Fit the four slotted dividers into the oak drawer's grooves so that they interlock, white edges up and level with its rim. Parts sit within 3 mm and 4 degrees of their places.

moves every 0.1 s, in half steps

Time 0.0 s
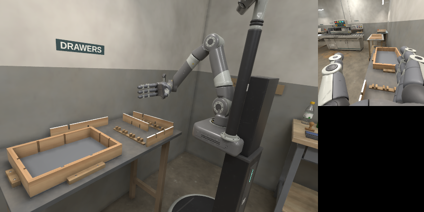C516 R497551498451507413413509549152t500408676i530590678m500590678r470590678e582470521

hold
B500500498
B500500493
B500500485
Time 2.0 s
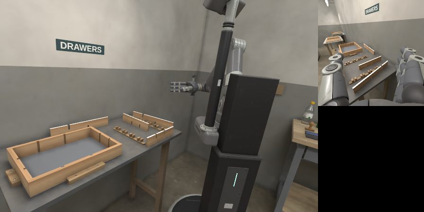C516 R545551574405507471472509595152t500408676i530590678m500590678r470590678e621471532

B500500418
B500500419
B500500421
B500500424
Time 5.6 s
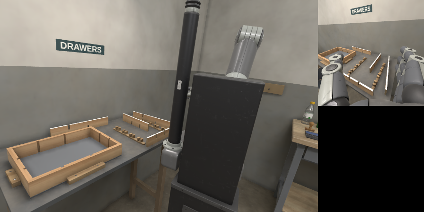C516 R546551519402507517518509598152t500408676i530590678m500590678r470590678e596470447

hold
hold
hold
hold
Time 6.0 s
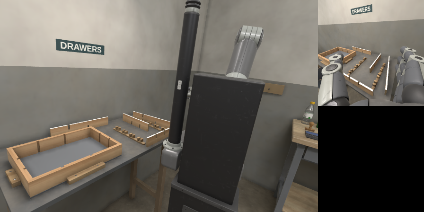C516 R546551520402507517518509598152t500408676i530590678m500590678r470590678e596470447

hold
R493502508503500496500t500501500i500499500m500499500r500499500
R484504516506500490500t500510500i500490500m500490500r500490500
R473510526510502481500t500512500i500488500m500488500r500488500
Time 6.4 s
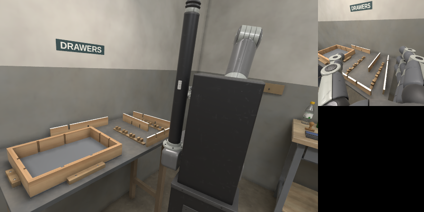C516 R544552522402512517518505598148t500413677i530584679m500584679r470584679e595470447

R465514536513502474500t500511499i500489499m500489499r500489499
R459514541515502469500t500508499i500490499m500490499r500490499
R457516542515502466500t500507500i500489500m500489500r500489500
R459516537517502465500t500506500i500488500m500488500r500488500
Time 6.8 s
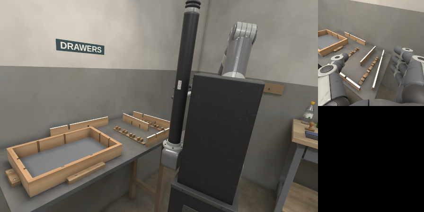C516 R535556531407532520518490598123t500424676i530570678m500570678r470570678e588468445

R459518534517500465500t500507500i500488500m500488500r500488500
R460518531517500465500t500507499i500488500m500488500r500488500
R460518527517498465500t500508499i500488500m500488500r500488500
R463518520515496466500t500509499i500488500m500488500r500488500
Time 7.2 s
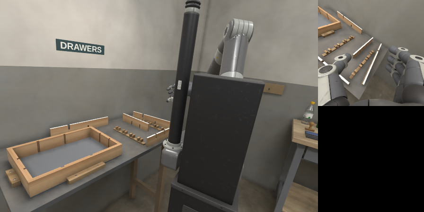C516 R526561538418552523511474596101t500432676i530556678m500556678r470556678e582466443

R464518518515496466500t500509500i500488500m500488500r500488500
R467520514517496465500t500510500i500488500m500488500r500488500
R468520509515494466500t500511500i500488500m500488500r500488500
R471520505514494464500t500511500i500488500m500488500r500488500
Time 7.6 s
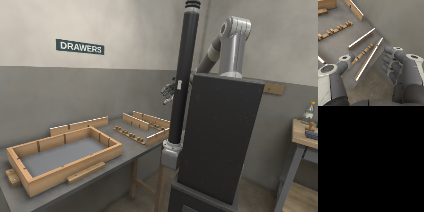C516 R520566541432568526498463593076t500442676i530542678m500542678r470542678e577465440

R471522502513492465500t500511500i500488500m500488500r500488500
R472522495513492465500t500512500i500488500m500488500r500488500
R475522491513490465500t500512500i500488500m500488500r500488500
R478520485513490465500t500512500i500488500m500488500r500488500
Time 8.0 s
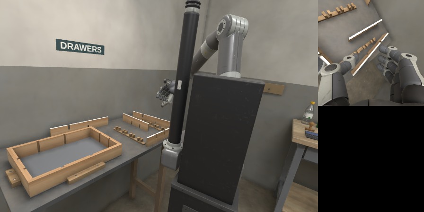C516 R514571540450581529481457588049t500455676i530528678m500528678r470528678e573464438

R480522481511490466500t500512500i500495500m500495500r500495500
R483524473509488467500t500512500i500495500m500495500r500495500
R484526468509486467500t500512500i500497500m500497500r500497500
R488524463508486466500t500512500
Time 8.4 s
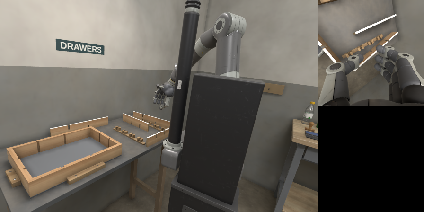C516 R511577534468589532462457582030t500468676i530522678m500522678r470522678e569464435

R490524457508486466500t500501500i500499500m500499500r500499500
R492526449507486467500t500505498i500496499m500496499r500496499
R496528443504484466500t500503500i500499500m500499500r500499500
R499526436504484466500t500505500
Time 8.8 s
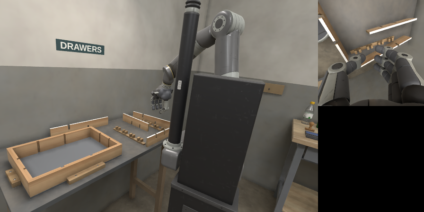C516 R509583522487594533442466574023t500473675i530520678m500520678r470520678e565463432

R502526430504484466500
R506528421504484466500t500500501
R510528415502482467500t500505498i500497499m500497499r500497499
R511530414500484470500t500502500i500501500m500501500r500501500
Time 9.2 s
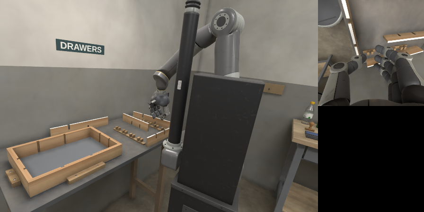C516 R511589505506594535427481565019t500476675i530519678m500519678r470519678e563463427

R512532415499486473500i500501500m500501500r500501500
R510538435498488480500
R507540459499494487500
R505536481499498494500
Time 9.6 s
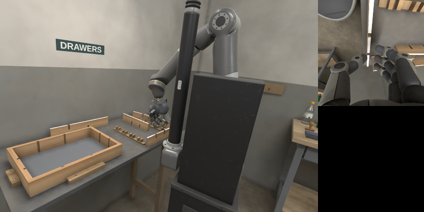C516 R513597492516592536420491560020t500477676i530520678m500520678r470520678e560463428

R501528493
R501514497
R500504500
hold
hold
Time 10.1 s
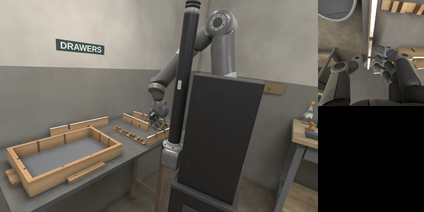C516 R513600492516592535420491560020t500477676i530520678m500520678r470520678e559464430

R501510502499500498500
R501522502
R498536501
R500544500
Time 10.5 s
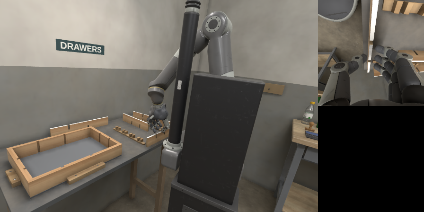C516 R513606492517592535420492560020t500477676i530520678m500520678r470520678e556465435

R500546500
R500540500
R500528500
R501518497
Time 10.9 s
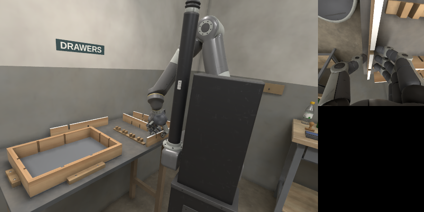C516 R513613492517592535420492560020t500477676i530520678m500520678r470520678e551468442

R501508497
hold
hold
Rt500504500i500496500m500496500r500496500
hold
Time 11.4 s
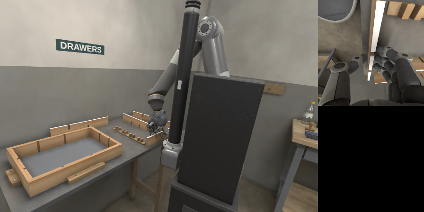C516 R513614492517592535420492560019t500478676i530520678m500520678r470520678e551468442

Rt500504500i500495500m500495500r500495500
Rt500504500i500495500m500495500r500495500
Rt500504500i500496500m500496500r500495500
Rt500504500i500495500m500495500r500495500
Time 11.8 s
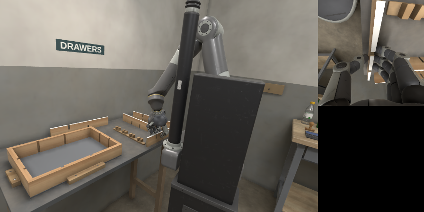C516 R513614492517592535420492560008t500482676i530514678m500514678r470514678e551468442

Rt500504500i500495500m500495500r500495500
Rt500499500i500495500m500495500r500500499
Rt500507497i500497498m500497498r500497498
Rt500515493i500494497m500494497r500493497
